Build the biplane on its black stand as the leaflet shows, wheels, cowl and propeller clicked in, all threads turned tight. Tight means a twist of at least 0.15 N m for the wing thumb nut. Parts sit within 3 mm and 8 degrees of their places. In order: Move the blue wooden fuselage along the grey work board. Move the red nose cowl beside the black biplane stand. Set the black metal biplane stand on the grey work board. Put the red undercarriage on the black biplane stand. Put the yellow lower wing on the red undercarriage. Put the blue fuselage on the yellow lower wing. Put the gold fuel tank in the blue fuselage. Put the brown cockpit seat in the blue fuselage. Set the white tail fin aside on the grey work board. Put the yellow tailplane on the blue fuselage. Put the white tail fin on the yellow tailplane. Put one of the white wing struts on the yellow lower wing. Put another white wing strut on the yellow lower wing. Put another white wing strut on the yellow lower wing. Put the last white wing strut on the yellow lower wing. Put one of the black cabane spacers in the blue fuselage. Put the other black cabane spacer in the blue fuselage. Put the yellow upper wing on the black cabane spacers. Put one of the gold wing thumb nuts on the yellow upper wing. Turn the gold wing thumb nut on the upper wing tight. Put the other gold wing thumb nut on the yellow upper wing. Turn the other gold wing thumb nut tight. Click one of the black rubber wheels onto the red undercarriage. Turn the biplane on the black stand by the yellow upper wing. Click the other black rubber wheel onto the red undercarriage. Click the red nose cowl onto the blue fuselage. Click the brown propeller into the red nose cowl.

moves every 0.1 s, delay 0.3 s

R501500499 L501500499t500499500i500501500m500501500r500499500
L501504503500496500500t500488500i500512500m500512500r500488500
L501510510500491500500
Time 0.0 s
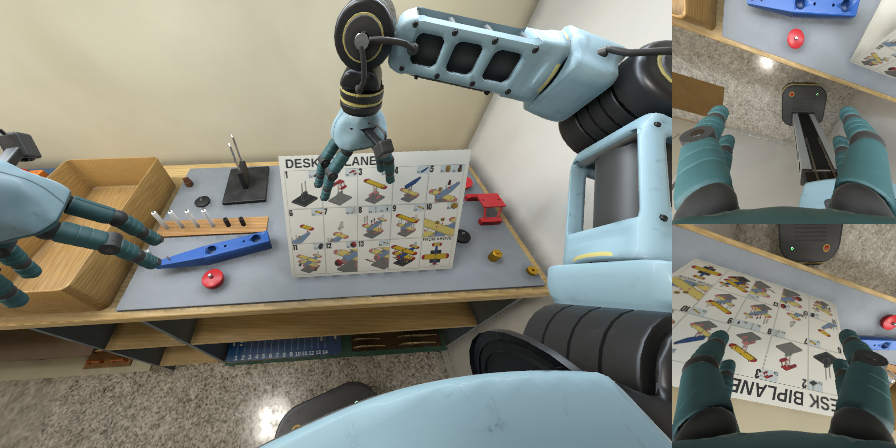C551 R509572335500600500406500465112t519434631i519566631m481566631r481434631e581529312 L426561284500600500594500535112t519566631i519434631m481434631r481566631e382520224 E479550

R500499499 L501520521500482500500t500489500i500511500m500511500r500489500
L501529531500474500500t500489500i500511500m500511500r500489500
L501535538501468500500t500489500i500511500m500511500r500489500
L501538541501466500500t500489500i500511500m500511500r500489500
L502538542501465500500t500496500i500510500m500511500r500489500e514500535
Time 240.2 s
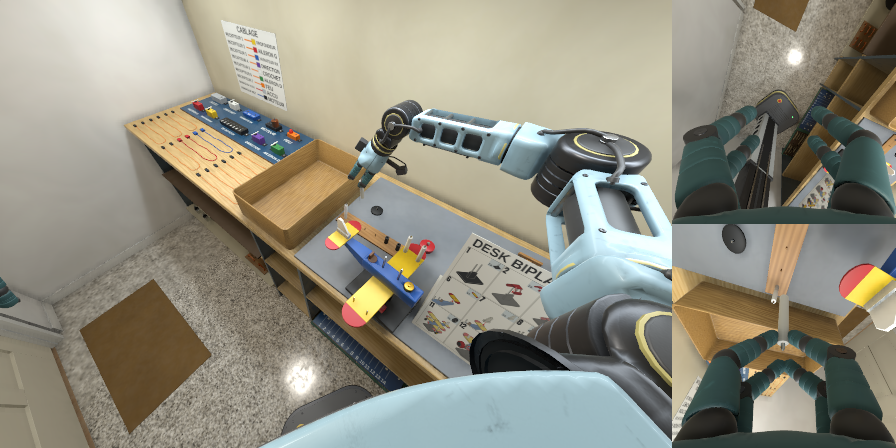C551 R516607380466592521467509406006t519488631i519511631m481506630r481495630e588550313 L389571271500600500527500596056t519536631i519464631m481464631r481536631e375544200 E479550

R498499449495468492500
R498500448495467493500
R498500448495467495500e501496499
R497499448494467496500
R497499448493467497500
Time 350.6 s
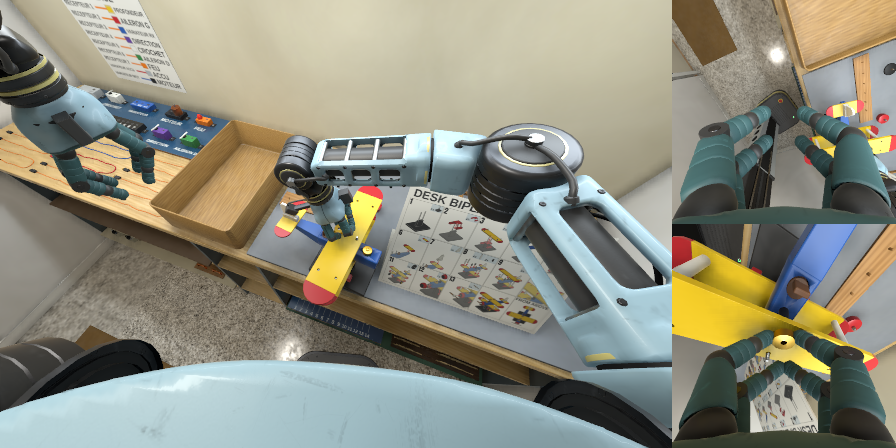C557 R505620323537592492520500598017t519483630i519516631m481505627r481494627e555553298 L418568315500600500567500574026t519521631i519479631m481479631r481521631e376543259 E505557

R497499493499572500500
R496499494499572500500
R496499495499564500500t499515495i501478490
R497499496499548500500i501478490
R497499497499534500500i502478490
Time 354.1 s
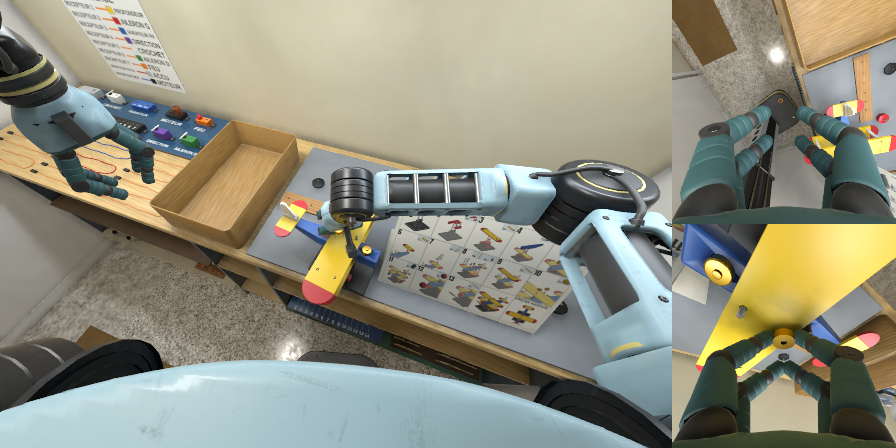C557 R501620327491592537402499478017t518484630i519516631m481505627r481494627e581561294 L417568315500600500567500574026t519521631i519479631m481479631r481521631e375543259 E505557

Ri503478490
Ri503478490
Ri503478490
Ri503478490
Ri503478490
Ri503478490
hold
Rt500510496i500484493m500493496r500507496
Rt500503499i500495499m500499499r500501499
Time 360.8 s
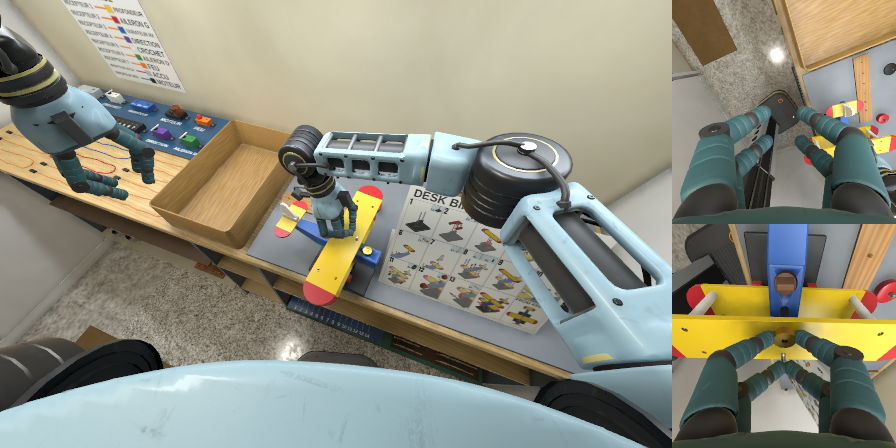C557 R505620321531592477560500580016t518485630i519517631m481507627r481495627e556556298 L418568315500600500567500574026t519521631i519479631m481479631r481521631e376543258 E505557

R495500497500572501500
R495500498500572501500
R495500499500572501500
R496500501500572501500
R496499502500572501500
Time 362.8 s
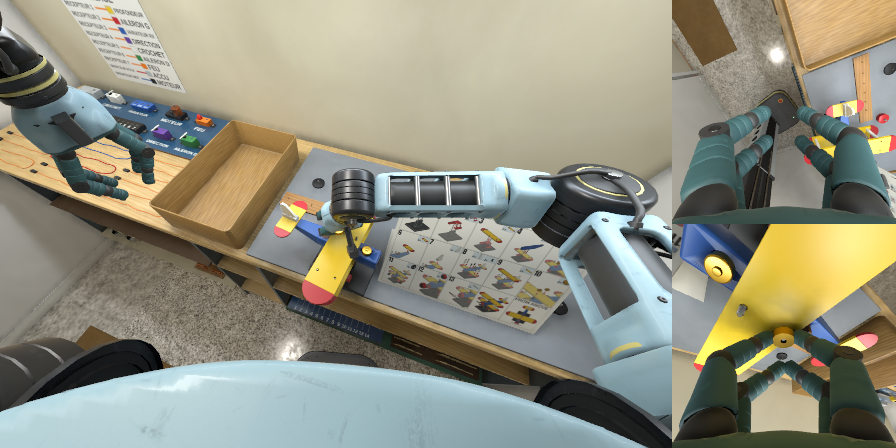C557 R501620327490592538403500477016t518484630i519516631m481507627r481495627e582562294 L417569315500600500567500574026t519521631i519479631m481479631r481521631e375543259 E505557

Rt500504499i500494498m500497499r500503499
R500499499500497500500t500499500i500501500m500501500r500499500
R500499498500488500500t500497500i500503500m500503500r500497500
R499499498500476500500t500496500i500505500m500504500r500495500
R498499497500458500500t500497500
R496498495500444500500t500499500
R497497494501435500500i500501500m500503500r500497500e517491494
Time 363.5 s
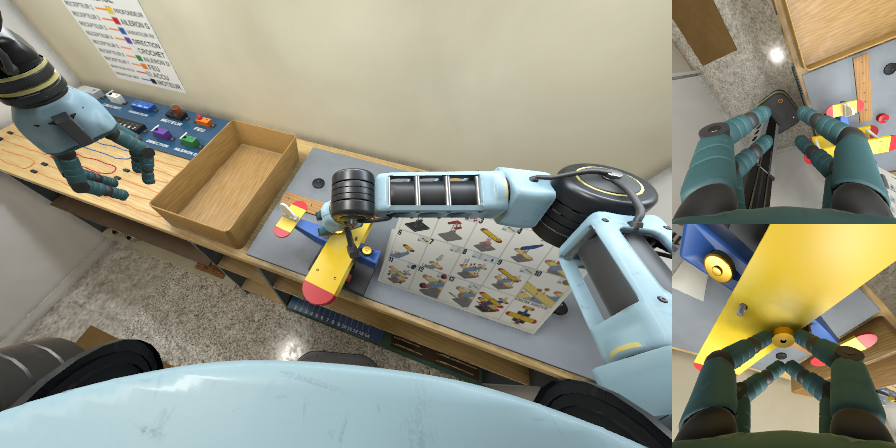C557 R501620327488592537405500469021t518481631i519518631m481509628r481493627e583562293 L417569315500600500567500574026t519521631i519479631m481479631r481521631e375543259 E505557

R497496494501432501500m500505502r500494502
R499497494501431501500m500505502r500494502
R499498493500430501500m500506502r500493502
R501499492500430500500t500499500m500506501r500494502
R502499492500430500500m500505501r500495501
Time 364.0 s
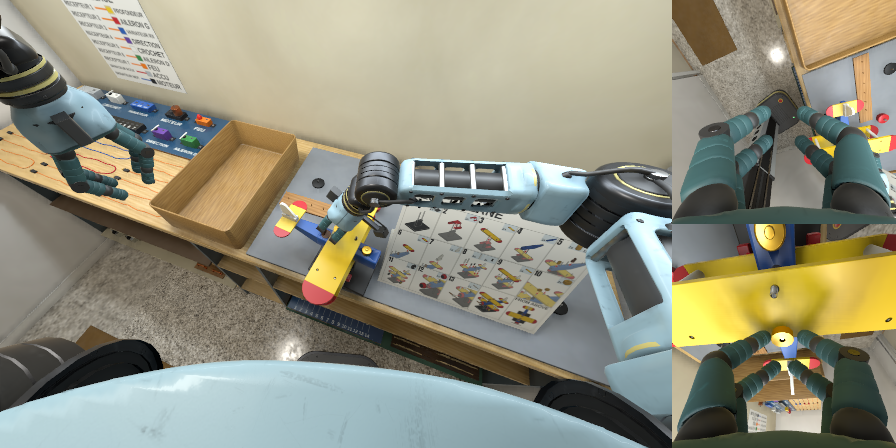C557 R498619325466592518454500411026t518479631i519522631m481513628r481488628e589559291 L417568315500600500567500574026t519521631i519479631m481479631r481521631e375543259 E505557

R503499492500430501500r500496501
R504499493500430501500m500502501r500497501
R505499494501430501500
R507499495501430500500
R508500497501430500500
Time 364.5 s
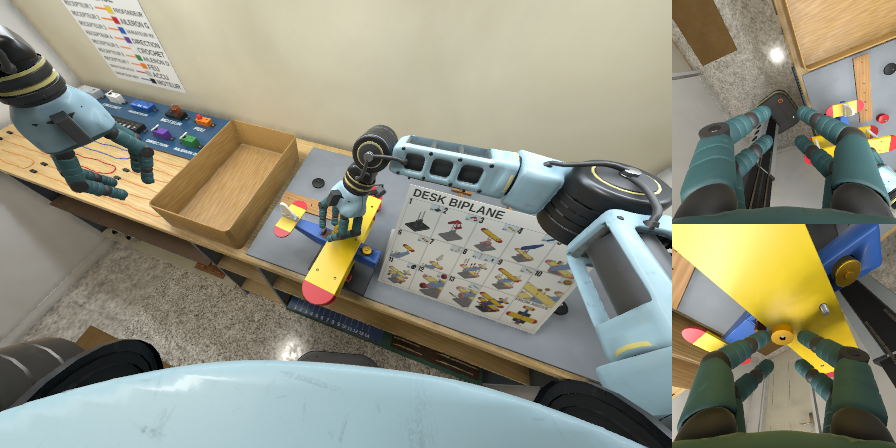C557 R499619321470592475563500422027t518478631i519522631m481521630r481480630e579561295 L417568315500600500567500574026t519521631i519479631m481479631r481521631e375543259 E505557

R508500498500430500500
R507500499500430500500
R507499501501430500500
R507499503501431500500
R506499503501431499500
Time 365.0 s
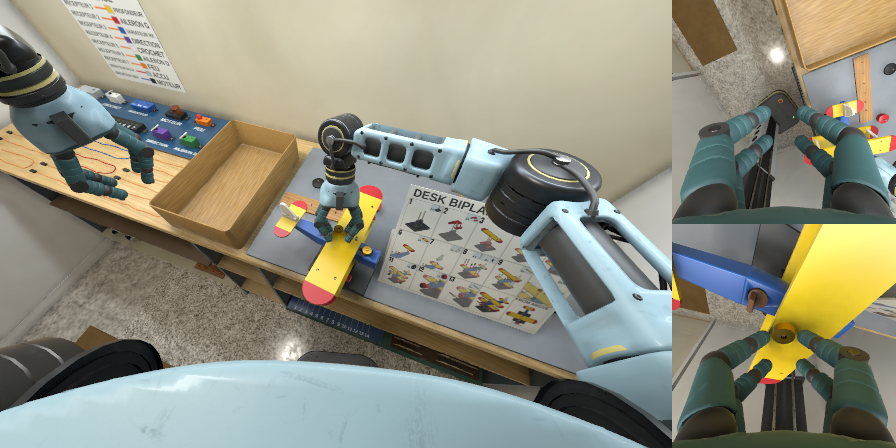C557 R502619319502592461600501507027t518478631i519522631m481522631r481478631e564559298 L417568315500600500567500574026t519521631i519479631m481479631r481521631e375543259 E505557

R505499504501431499500
R503499505501430499500
R502499506500430500500
R501500506500431500500
R499500505500431500500
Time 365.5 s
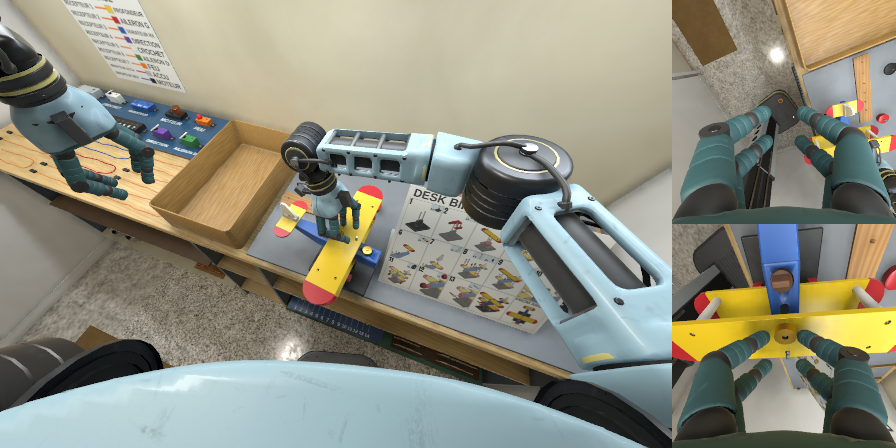C557 R505619322535592484542500591027t518478631i519522631m481522631r481478631e555554298 L418568315500600500567500574026t519521631i519479631m481479631r481521631e376543259 E505557

R498501504500431499500
R497501503500431499500
R496502502500433500500
R496501501500443500500
R497500500500456500500
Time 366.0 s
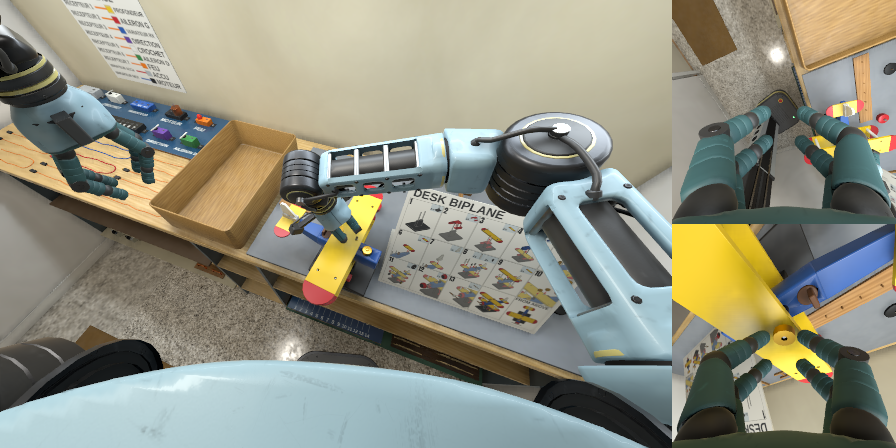C557 R505619326529592527433499574027t518478631i519522631m481522631r481478631e563546299 L418568315500600500567500574026t519521631i519479631m481479631r481521631e375543259 E505557

R498500499500474500500
R500500499500488500500
R500500499
hold
hold
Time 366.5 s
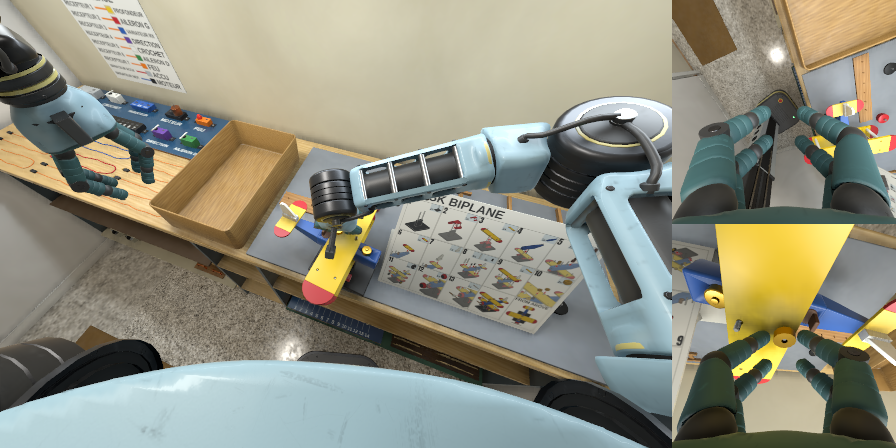C557 R502620327505592539401500513027t518478631i519522631m481522631r481478631e571543298 L417568315500600500567500574026t519521631i519479631m481479631r481521631e375543259 E505557

Rt501500501
Rt501504500i500495500m500495500r500505500
R502499499
Rt500505500m500495500r500505500
R501499500500501500500t500505500i500501500m500495500r500505500
Rt499500500i500498500m500499500r500501500
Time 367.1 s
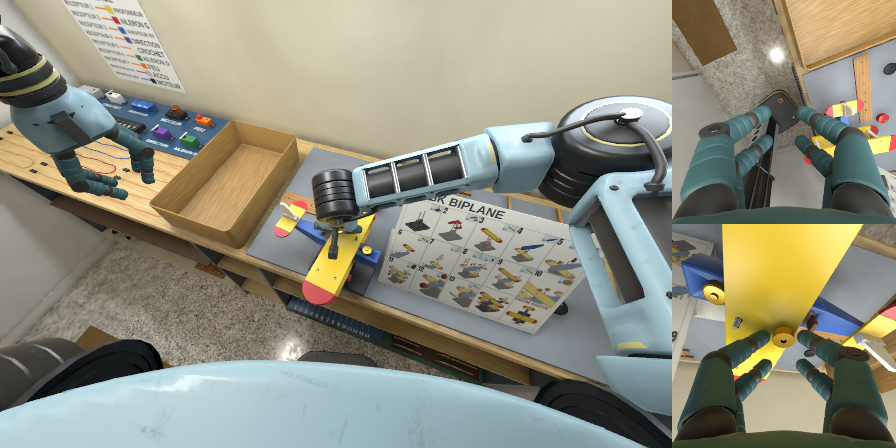C557 R502620327504592539401500512024t519479631i519520631m481520631r481480631e572543297 L417568315500600500567500574026t519521631i519479631m481479631r481521631e375543259 E505557

R501499499500501500500t500505498i500489497m500492497r500508497
R501499499500502500500t500510496i500481493m500485494r500515494
R502499499500507500500t500508497i500486495m500490496r500510496
R503499499500514500500t500506498i500490496m500497499r500503499
R504499499500526500500t500507497i500488495m500499499r500501499
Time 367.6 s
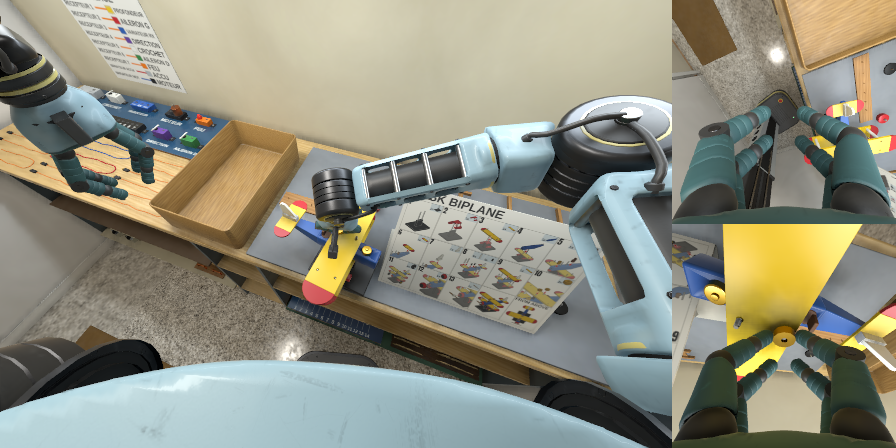C557 R502620327505592539401500512020t519482631i519519631m481514631r481485631e571543298 L417568315500600500567500574026t519521631i519479631m481479631r481521631e375543259 E505557

R505499498500540500500t500508497i500485494m500496498r500504498
R506500496500554500500t500505498i500489496m500500499r500499500
R506500495500564500500t500506498i500487495m500498499r500502499
R506499494500569500500t500508497i500485494m500496498r500504498
R505499492501571500500t500510496i500483493m500494497r500507497
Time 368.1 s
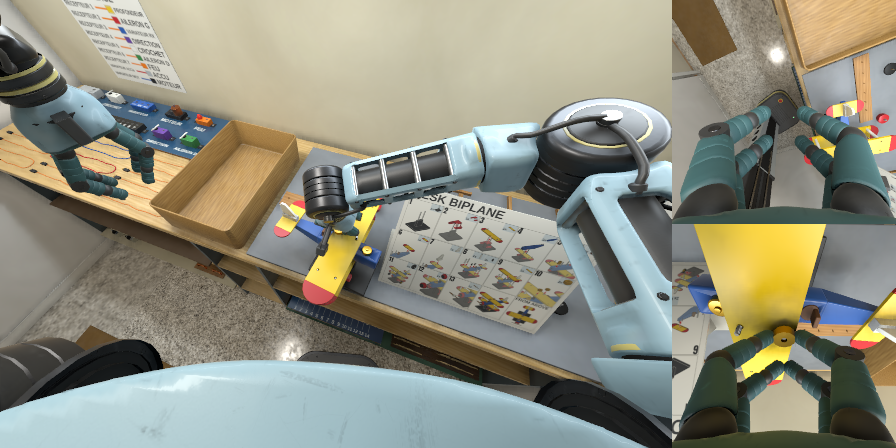C557 R504620327518592534412500548018t519483630i519518631m481507627r481493627e565546299 L417568315500600500567500574026t519521631i519479631m481479631r481521631e375543259 E505557

R504499491501572500500t500511496i500481492m500492496r500508496
R502499491500572500500t500513495i500479491m500490495r500510495
R501499491500572500500i500478490r500510495
R499499491500571500500m500490495
R498499492500571500500
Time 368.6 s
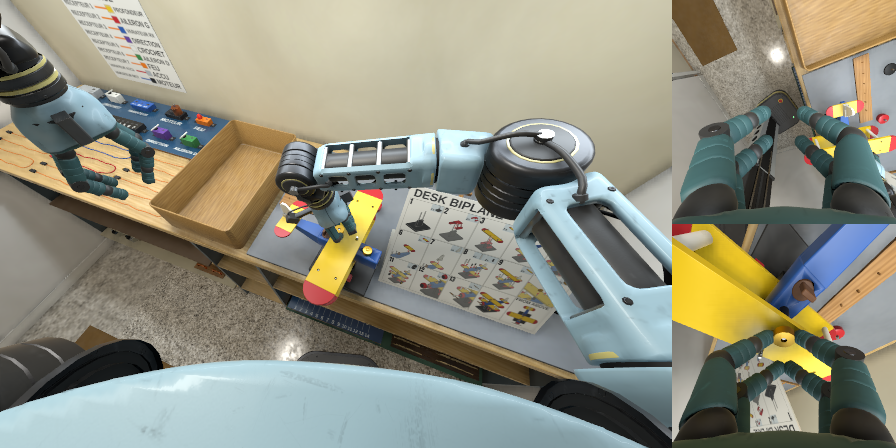C557 R506620323538592500499500600018t519483630i519517631m481506627r481494627e555552298 L418568315500600500567500574026t519521631i519479631m481479631r481521631e376543259 E505557

R497499493500572500500
R495499495500572500500
R502499499500490500500
hold
hold
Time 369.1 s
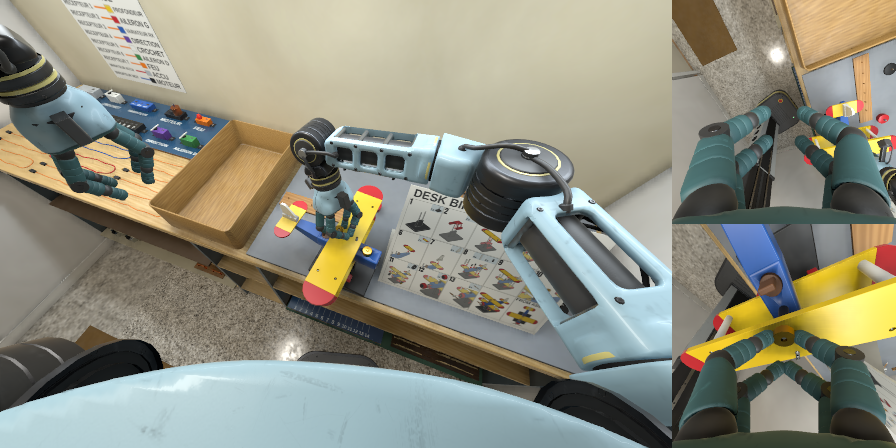C557 R504620320518592466588500547017t519484630i519517630m481506627r481494627e560558298 L418568315500600500567500574026t519521631i519479631m481479631r481521631e376543258 E505557

hold
hold
R501498497501504501500t499515494i500475489m500487493r500513493
R500498496501510501500t499519491i500470484m500482489r500518489
R500498495501518501500t499520491m500481489r500519489
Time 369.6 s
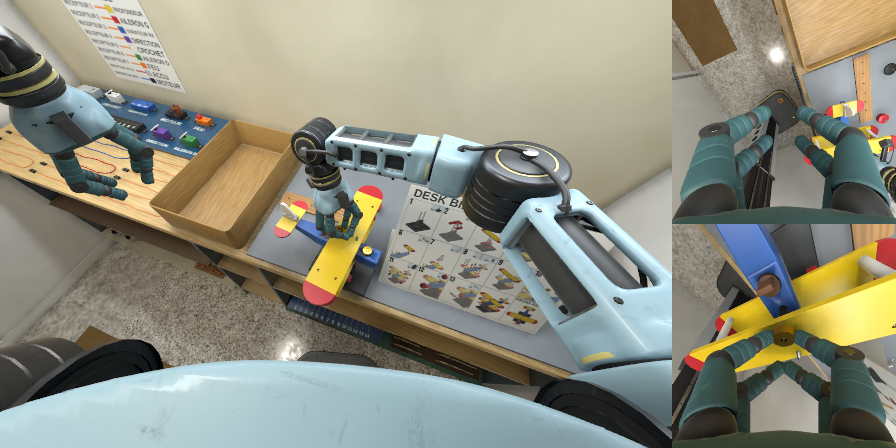C557 R505620320525592469578500562017t519483630i519517630m481506627r481494627e556557298 L417568315500600500567500574026t519521631i519479631m481479631r481521631e376543258 E505557

R499498495500523501500t500521491i500468483m500480488r500520488
R499498495500526501500
R499498496500526501500
R499498496501522501500
R500498497501517501500
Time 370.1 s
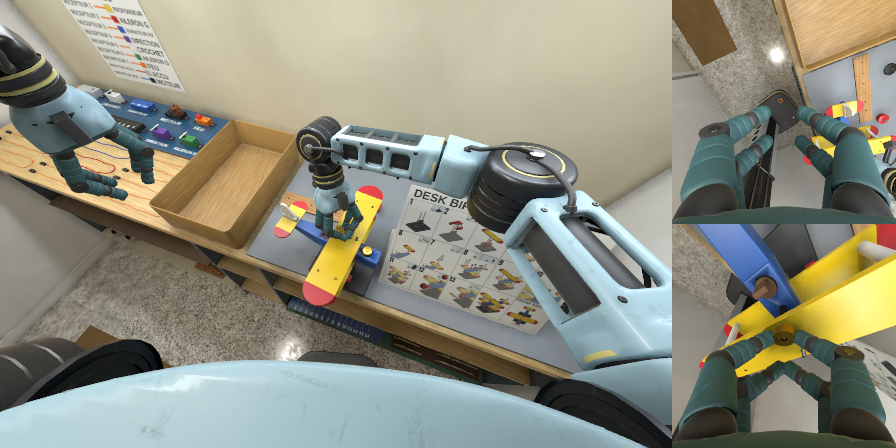C557 R504620319518592466588500547016t518484630i519516630m481505627r481495627e559558297 L418568315500600500567500574026t519521631i519479631m481479631r481521631e376543258 E505557

R500498497500510501500
hold
R501498497
hold
hold
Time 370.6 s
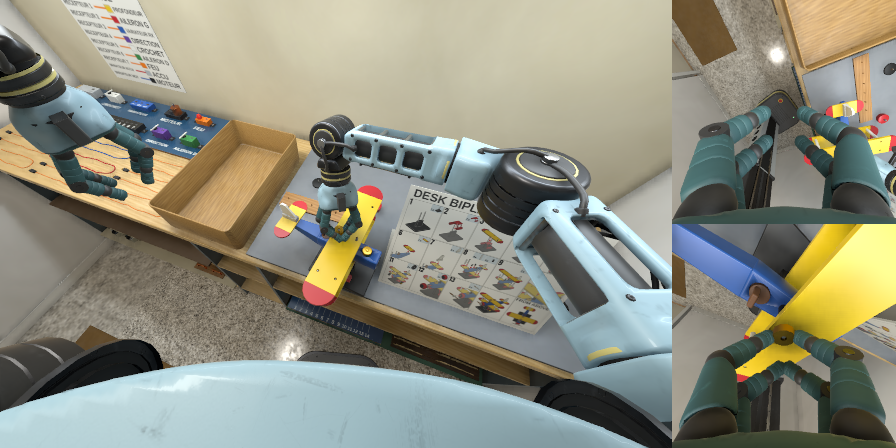C557 R503620319506592461599500516016t519484630i519516630m481505627r481495627e563559297 L418568315500600500567500574026t519521631i519479631m481479631r481521631e375543258 E505557

R501498497501506500500
R500498497501513500500
R499498497501522501500
R498498497501528501500
R498498497500532501500
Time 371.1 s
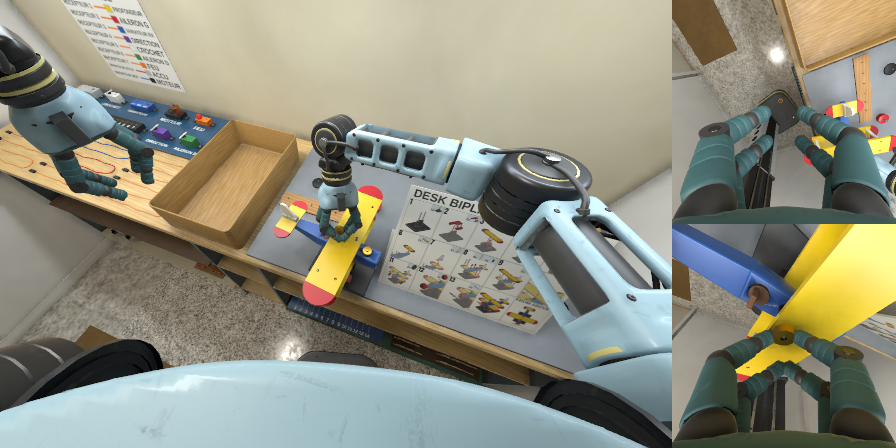C557 R502620319503592461600500509016t519484630i519516630m481505627r481495627e564559297 L418568315500600500567500574026t519521631i519479631m481479631r481521631e376543258 E505557

R498498498500533501500
R498498498500533501500
R498498498501532501500
R499498498501528501500i500470483
R499498498500522501500
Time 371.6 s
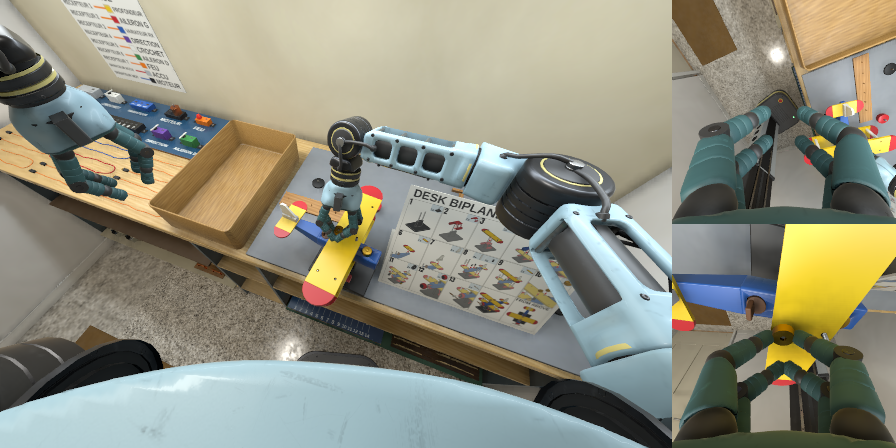C557 R501620319485592464593500463016t519483630i519515630m481505627r481495627e572561296 L417568315500600500567500574026t519521631i519479631m481479631r481521631e375543258 E505557

R500498498500513500500t500521490i500471484r500519488
hold
Rm500481489r500519489
hold
hold
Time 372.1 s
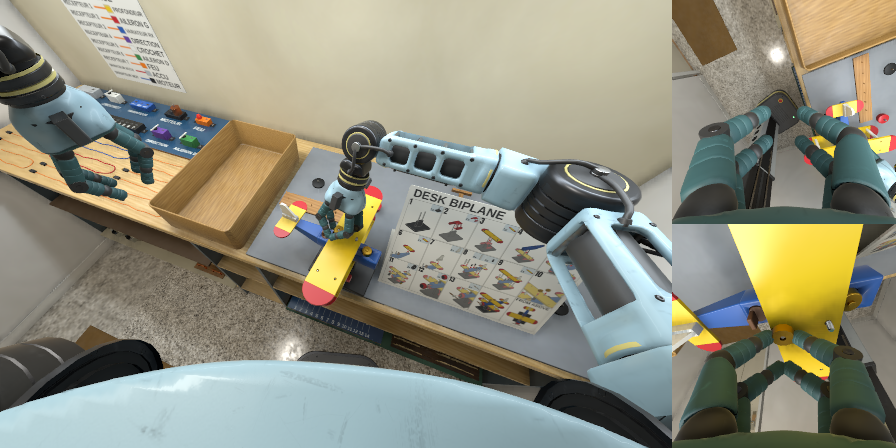C557 R499620320475592469578500438016t519483631i519515630m481505627r481495627e577561294 L417568315500600500567500574026t519521631i519479631m481479631r481521631e375543258 E505557

R501498497501506501500
R500498498501513501500
R500498499501522501500t500520491i500472485m500482489r500518489
R499498499500528500500
R499498500500532500500
R499498500500533500500
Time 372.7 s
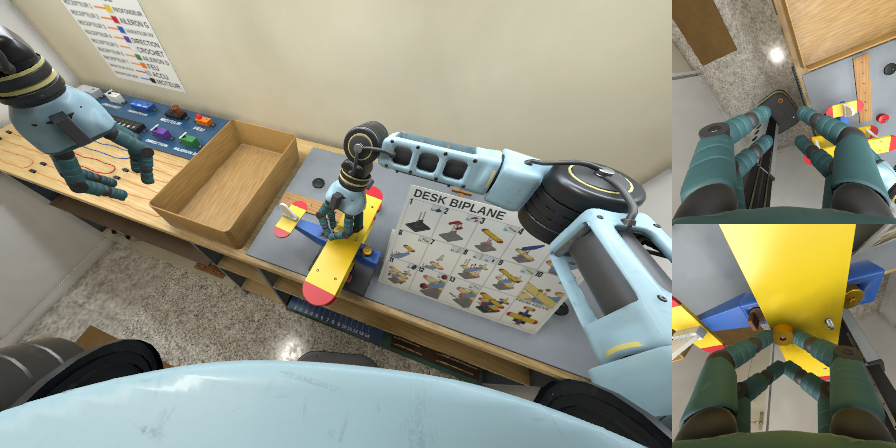C557 R499620320472592472571501430016t519483630i519515630m481505627r481495627e580562294 L417568315500600500567500574026t519521631i519479631m481479631r481521631e375543258 E505557

R500498500501534501500e515495495
R500498500501533501500
R501498500500528501500
R501498499500521501500
R501498498500512500500
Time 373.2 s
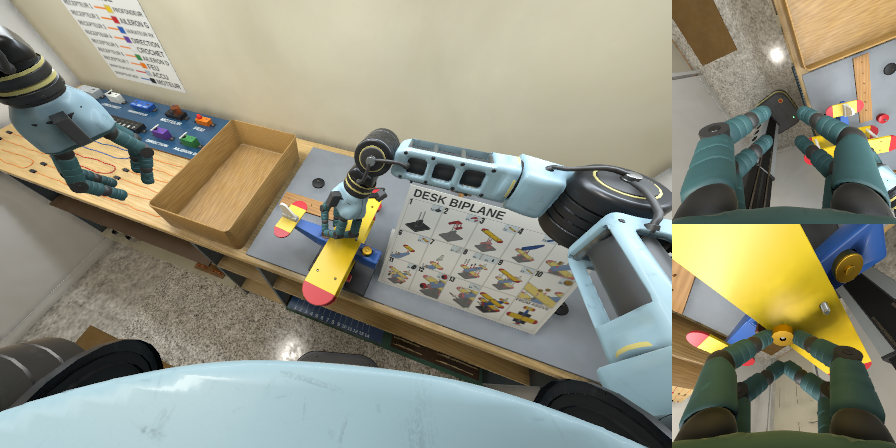C557 R498620322462592489530500405016t519483631i519515630m481505627r481495627e587560291 L417568315500600500567500574026t519521631i519479631m481479631r481521631e375543258 E505557

hold
hold
hold
R501498498501506501500
R501498498501514501500
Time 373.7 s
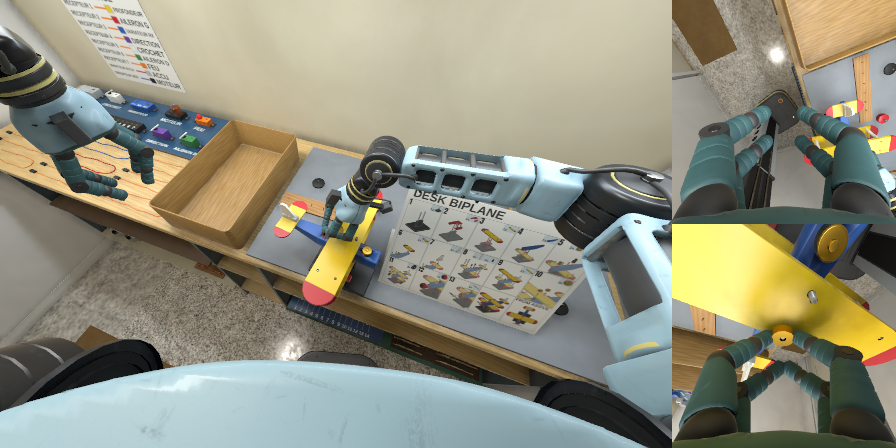C557 R498620323460592498506500400016t519483631i519515630m481505627r481495627e589560291 L417568315500600500567500574026t519521631i519479631m481479631r481521631e375543258 E505557

R502498499501522500500
R502498500500528500500
R502498500500532500500i500473486
R502498500500533501500
R503498500501533501500e497495502
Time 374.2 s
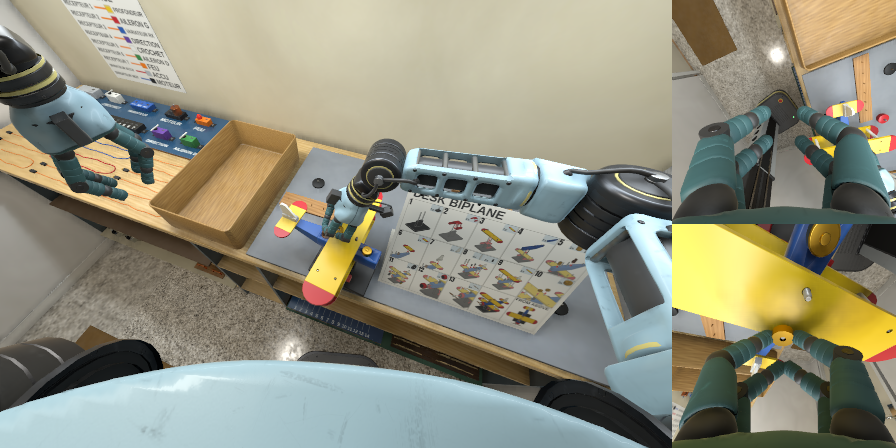C557 R498620323460592504491500400016t519483631i519515630m481505627r481495627e590560290 L417568315500600500567500574026t519521631i519479631m481479631r481521631e375543258 E505557

R503498500501532501500
R503498499500528500500
R503498499500521500500
R502498498500513500500
hold
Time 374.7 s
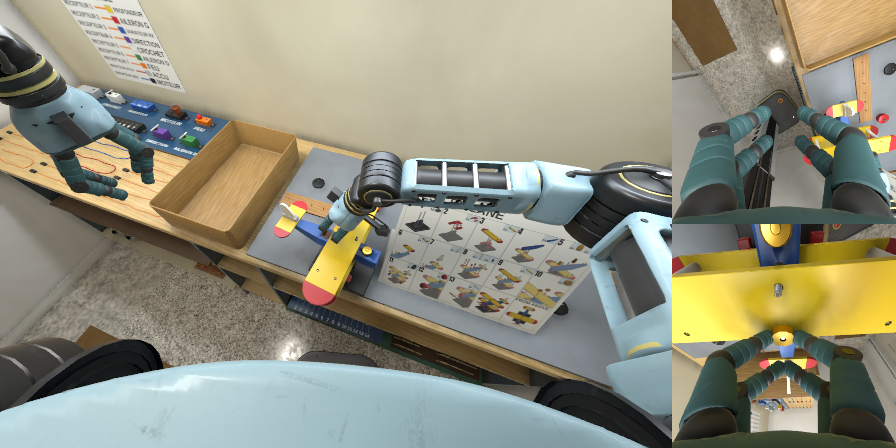C557 R499620325468592523441500419016t519483630i519515630m481505627r481495627e589558291 L417568315500600500567500574026t519521631i519479631m481479631r481521631e375543258 E505557

hold
hold
hold
R501499498500500500500
hold
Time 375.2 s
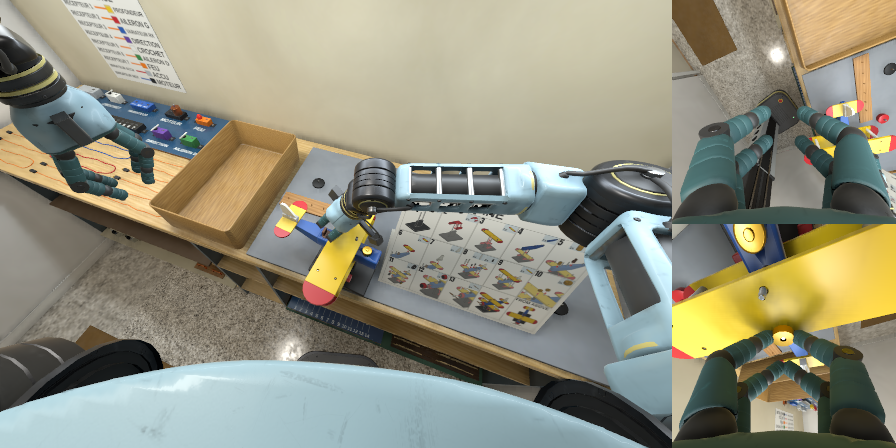C557 R499620326472592528429500430016t519483630i519516630m481505627r481495627e588559291 L417568315500600500567500574026t519521631i519479631m481479631r481521631e375543258 E505557

hold
hold
R501498497501498500500t500512495i499483493m500489494r500511494
R501498496501496500500t500502499i500497499m500498499r500502499
R501497496501487500500t500498500i500502500m500502500r500498500
R500496495501476500500t500497500i500504500m500504500r500496500
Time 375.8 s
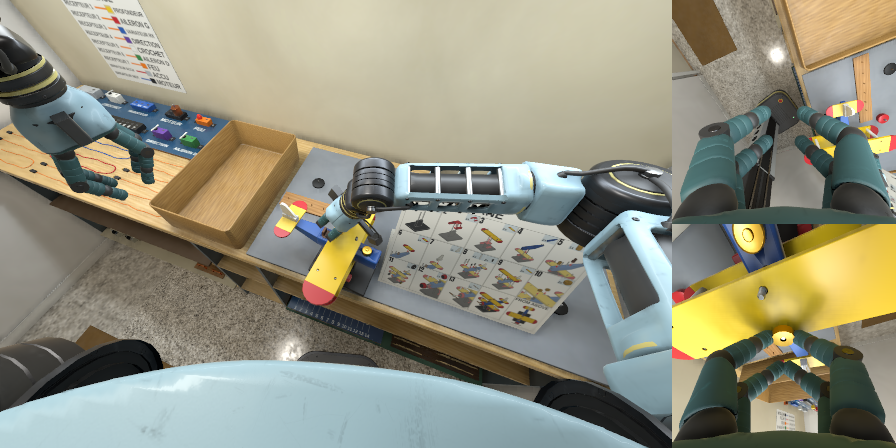C557 R499620326472592528429499430016t519483630i519516631m481505627r481495627e588559291 L417568315500600500567500574026t519521631i519479631m481479631r481521631e375543259 E505557

R500496494501459500500t500496500i500504500m500505500r500495500
R499496493501446500500
R499497493501438501500i500501500m500501500r500499500
R500498493500435501500m500502501r500498501
R501498493500434501500t500501500i500501500m500507502r500493502
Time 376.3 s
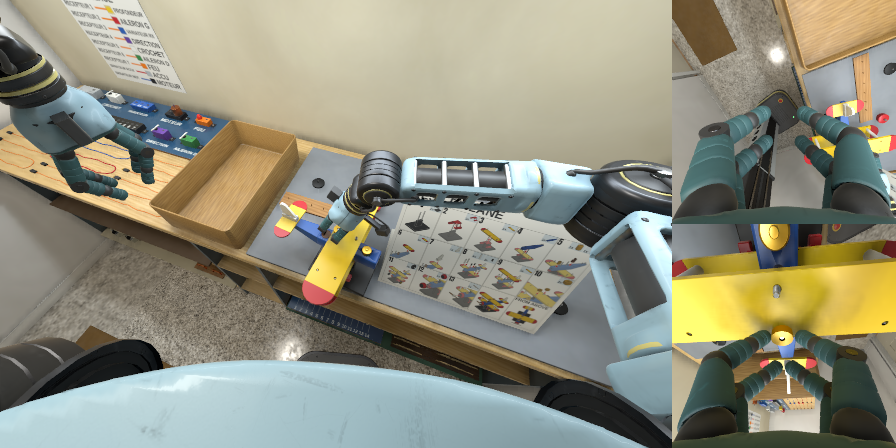C557 R499619325465592517456500410025t519478631i519520631m481510627r481490627e590558291 L417568315500600500567500574026t519521631i519479631m481479631r481521631e375543259 E505557

R502499493501434500500m500509503r500492503
R503499493501434500500m500508502r500492502
R504499493501434500500m500506502
R505499494501434500500r500496501
R506499496501435500500t500499500
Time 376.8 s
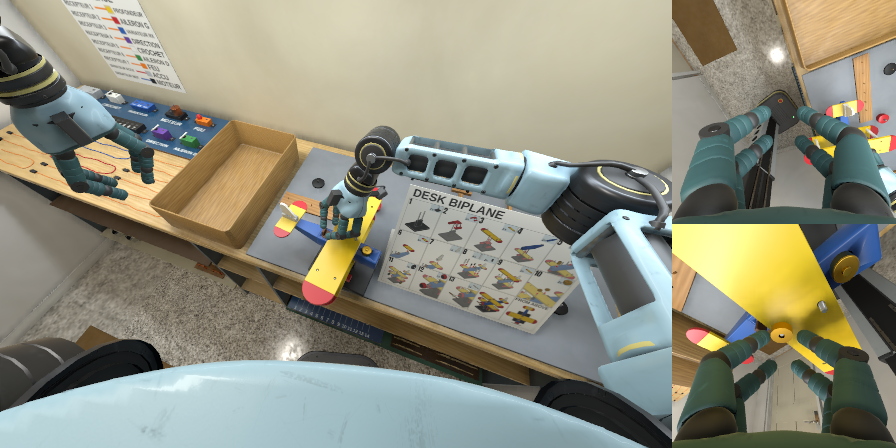C557 R499619321468592478559500419027t519478631i519521631m481518630r481482630e582560294 L417568315500600500567500574026t519521631i519479631m481479631r481521631e375543259 E505557

R507500497501435500500
R507501498500436500500m500501500
R506502499500445500500
R505502500501458500500
R504501499501475500500
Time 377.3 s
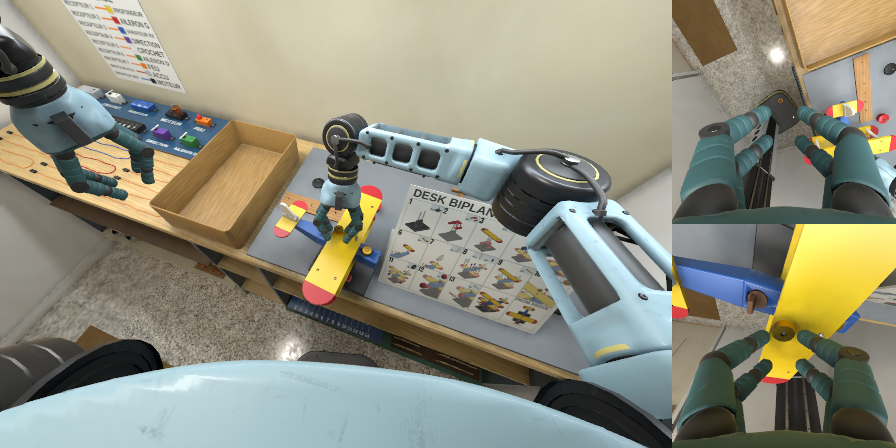C557 R502619319497592462600501495028t519478631i519522631m481521631r481479631e568559297 L417568315500600500567500574026t519521631i519479631m481479631r481521631e375543259 E505557

hold
hold
R501500499
hold
Rt500504500i500495500m500495500r500505500
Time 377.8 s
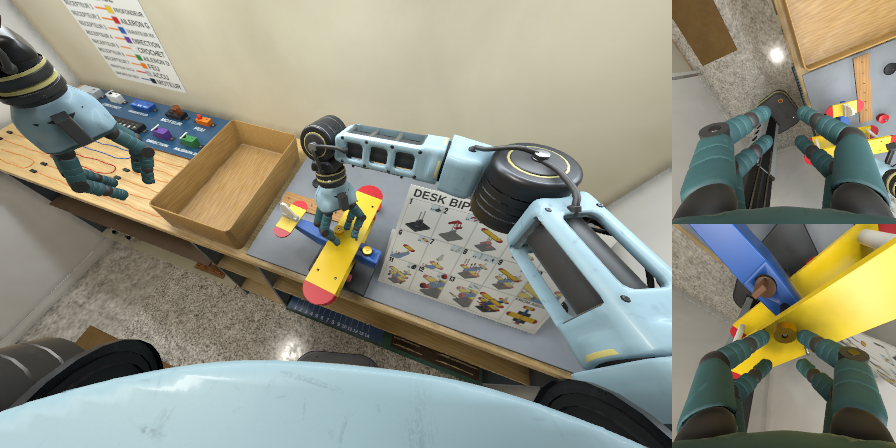C557 R504619319516592465590501543028t519478631i519522631m481522631r481478631e560558298 L418568315500600500567500574026t519521631i519479631m481479631r481521631e375543259 E505557

R500499500500501499500
R500499501500502499500t500504500
R500499501500502499500t500504500i500501500m500495500r500505500
Rt500504500
Rt500503499i500492497m500495498r500505498
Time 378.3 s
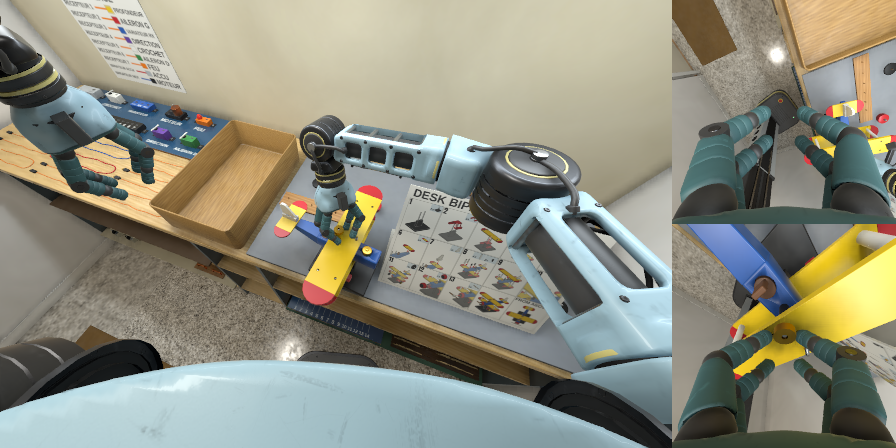C557 R503619320516592465591500542022t519481631i519519631m481518631r481483631e559558298 L417568315500600500567500574026t519521631i519479631m481479631r481521631e375543259 E505557

Rt500511496i500479492m500484493r500516493
R502500500500501500500t500517492i500470486m500475487r500525487
Rt500517492
R501499499500504500500t500519492i500472487
R500499499500507500500t500520491i500470485m500481489r500519489
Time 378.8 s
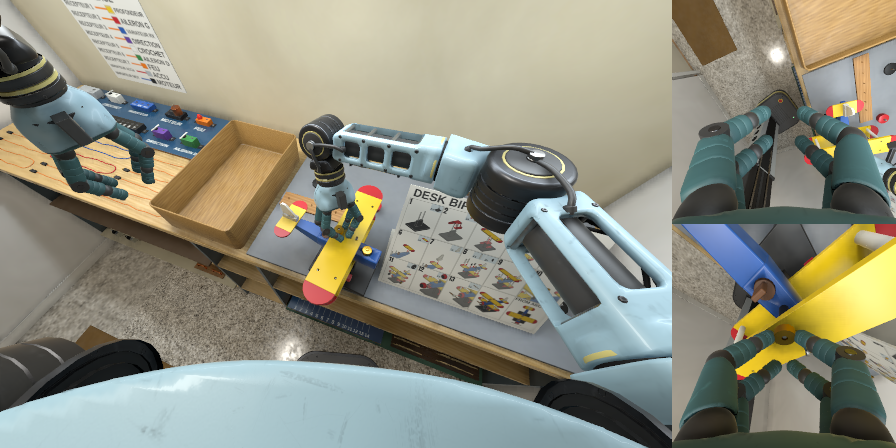C557 R503619320516592464591500541017t519484630i519517631m481506627r481494627e558558298 L417568315500600500567500574026t519521631i519479631m481479631r481521631e375543259 E505557

R499499499500515500500t500521490i500468483m500480488r500520488
R499499499501523500500
R499499499501528501500t500520491i500469483r500519488
R498499499501529501500t500519492i500469484m500481489r500519489
R499499499500525501500
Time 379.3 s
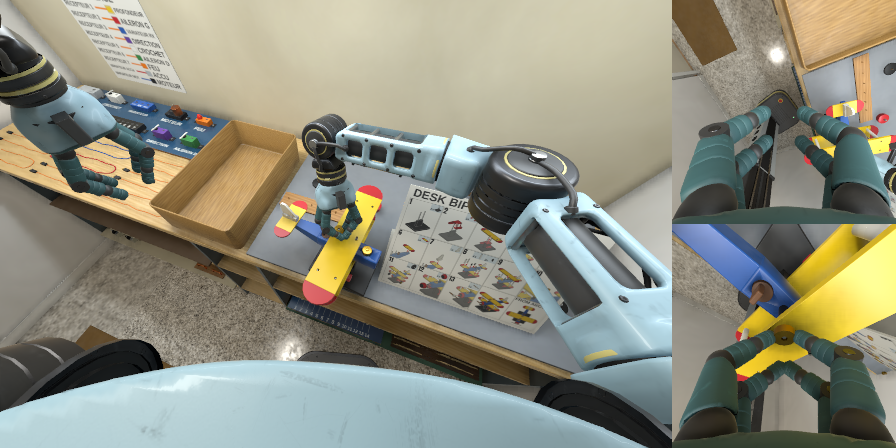C557 R503619320511592462597499526016t518484630i519517631m481505627r481495627e560558298 L417568315500600500567500574026t519521631i519479631m481479631r481521631e375543259 E505557

R499499499500520500500
R500499499500512500500i500470485m500482489r500518489
hold
Rt500518492i500471485m500483490r500517490
hold
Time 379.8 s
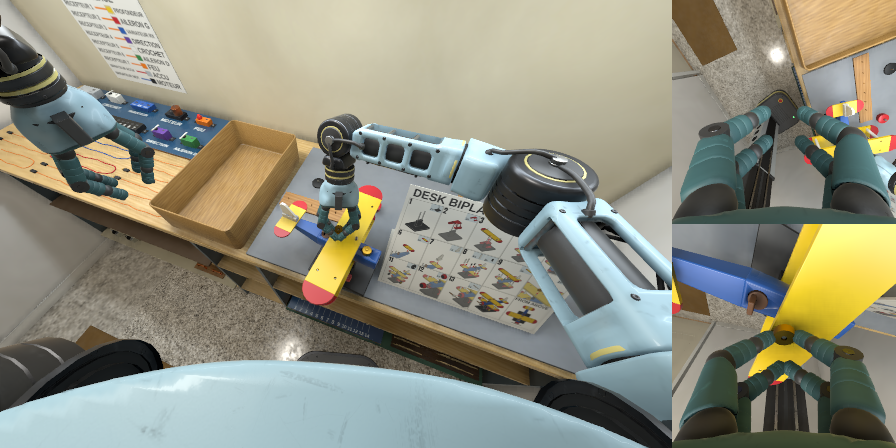C557 R501619320498592461600500493016t518484630i519517631m481505627r481495627e565559298 L417568315500600500567500574026t519521631i519479631m481479631r481521631e375543259 E505557

Ri500472486
R501499499500501500500r500516490
R500499499500507500500
R500499499500514500500
R499499500500522501500
R498499500500528501500
R498499500500532501500
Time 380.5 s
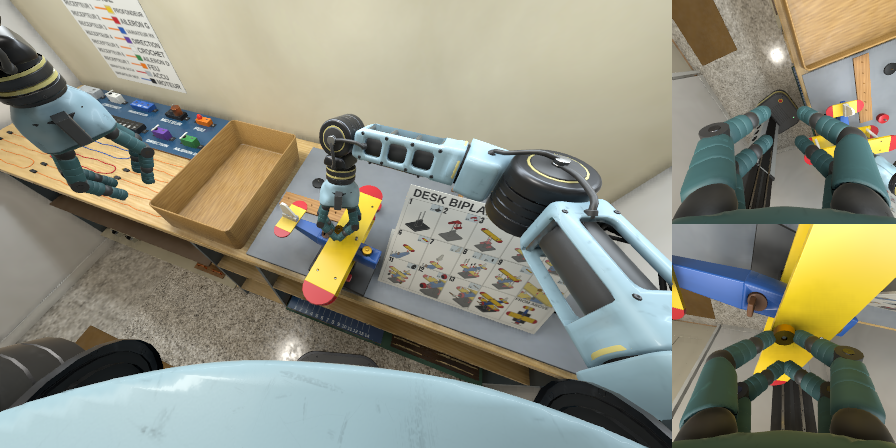C557 R501619320495592461599499486016t518484630i519517631m481505627r481495627e567560297 L417568315500600500567500574026t519521631i519479631m481479631r481521631e375543259 E505557

R498499500500533500500
R498499501500534500500
R498499501500533500500
R499499501501528501500
R499499500500521501500e512497497
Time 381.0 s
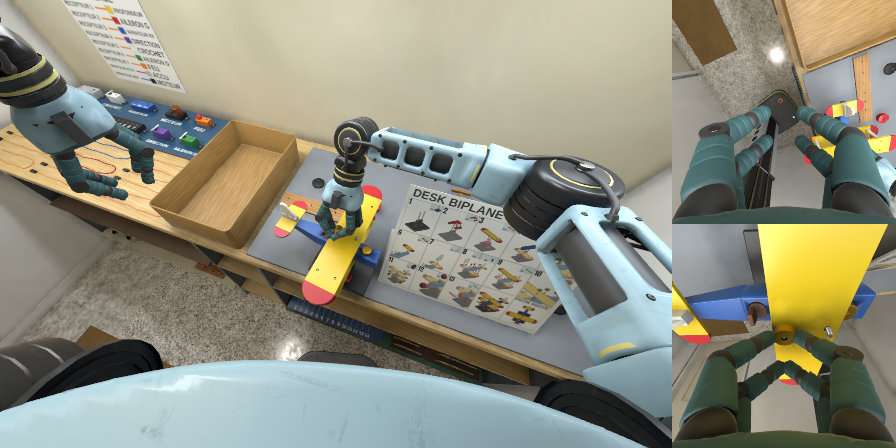C557 R499619321479592467583500445016t518484630i519517631m481505627r481495627e575561296 L417568315500600500567500574026t519521631i519479631m481479631r481521631e375543259 E505557

R500499500500512500500
hold
hold
hold
hold
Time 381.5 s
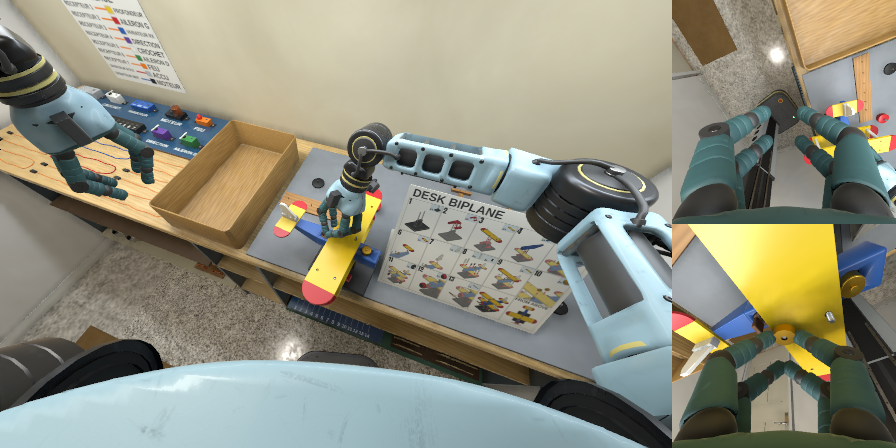C557 R498619322469592477560500420016t518484630i519517631m481505627r481495627e580560294 L417568315500600500567500574026t519521631i519479631m481479631r481521631e375543259 E505557

R500499500501507501500
R500499500501514501500
R499499501500523500500
R499499502500528500500
R499499502500532500500
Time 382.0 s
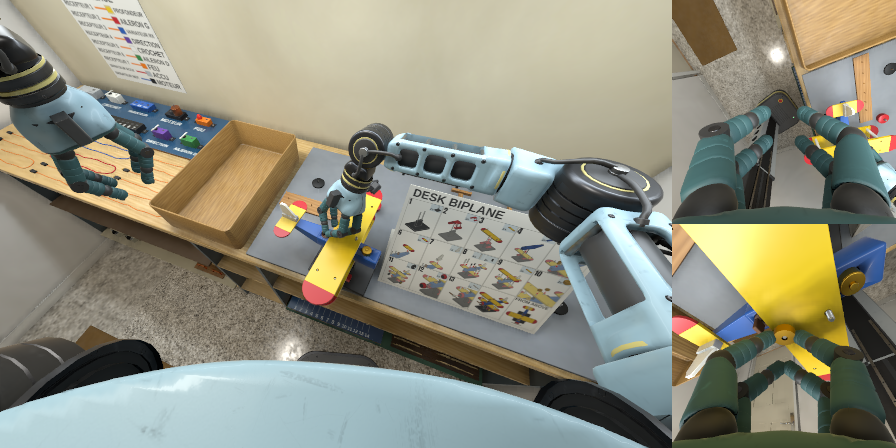C557 R498619322467592479553500416016t518484630i519517631m481505627r481495627e582560294 L417568315500600500567500574026t519521631i519479631m481479631r481521631e375543259 E505557

R500499502501533501500
R500499502500534501500
R500499502500533500500
R500499502500528500500
R500499501500521500500
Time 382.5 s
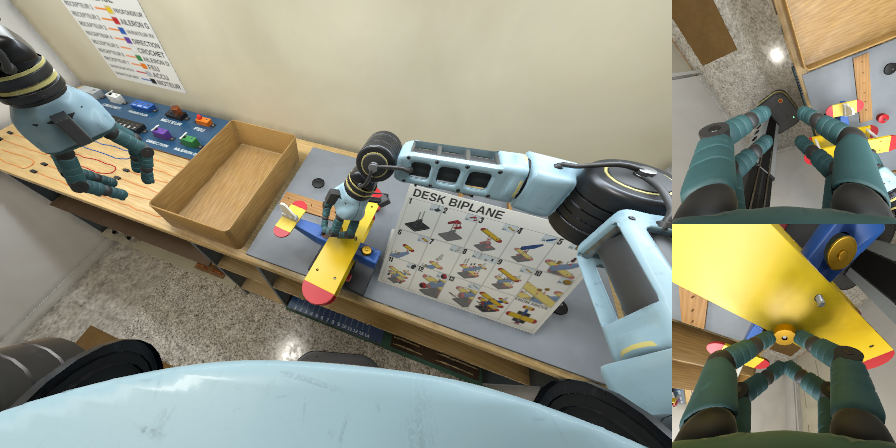C557 R498619324461592497509500400016t518485630i519517631m481505627r481495627e587559292 L417568315500600500567500574026t519521631i519479631m481479631r481521631e375543259 E505557

R500499500500512500500
hold
R500499499501502500500
hold
Rt500517493i499471485m500484491r500516491
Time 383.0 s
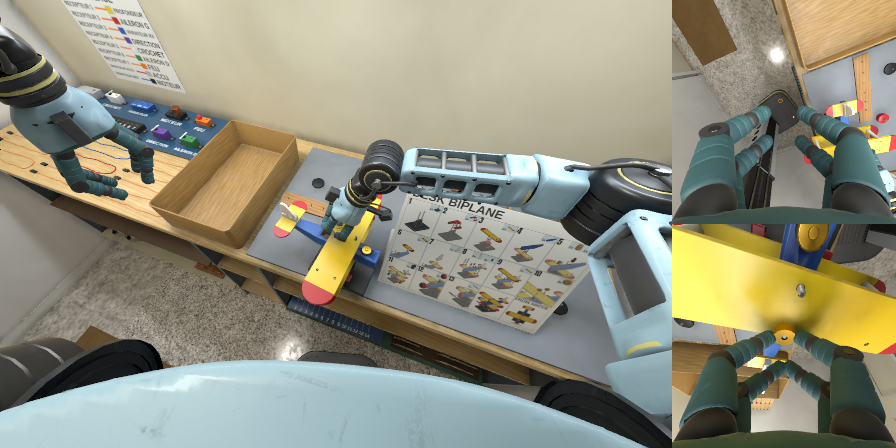C557 R498619325462592507480500402016t518484630i519517631m481505627r481495627e589558291 L417568315500600500567500574026t519521631i519479631m481479631r481521631e375543259 E505557

hold
R500499499500500500500
R500499500500506500500
R501499501500513500500
R501499501500522500500
R501499502500528500500
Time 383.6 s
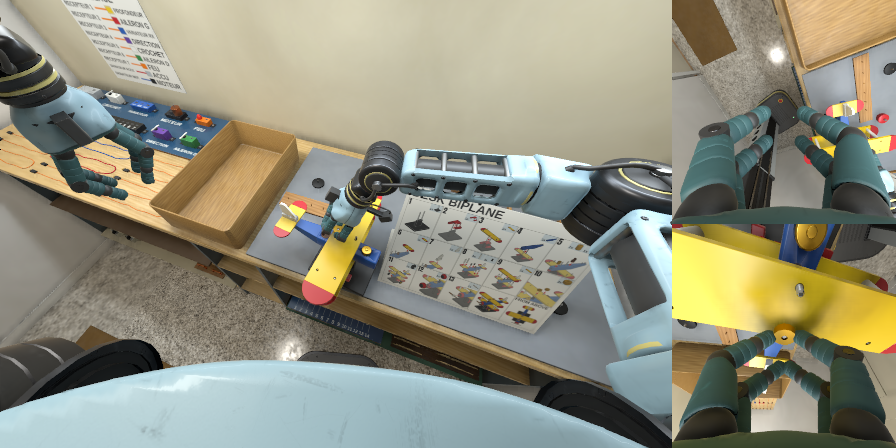C557 R498619325462592509478500402016t519484630i519517631m481506627r481495627e589558291 L417568315500600500567500574026t519521631i519479631m481479631r481521631e375543259 E505557

R501499502500532500500
R502499502500533500500e494499503
R502499502501533500500t500516494i499472486r500515491
R502499502501533500500
R502499501501528500500
